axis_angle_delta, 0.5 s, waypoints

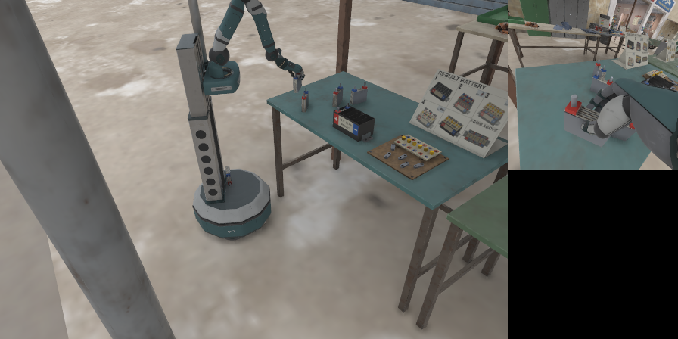R 499 112 1000, 19 45 -88, 92 -39 0, 22, tips 14 27 124, 21 64 125, 3 65 125. Base. Camera 293 -1965 1919, -4 79 -61, 100 -1 -9

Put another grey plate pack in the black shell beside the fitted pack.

position: 3.5 -11.7 8.7; rotation: 0.07 -0.03 -1.00 15.5; gripper: 0.7; thumb: 0.4 2.8 -1.0; index: -0.1 -1.8 -0.6; middle: 0.1 -1.0 -0.4
base: 0.0 0.0 0.0
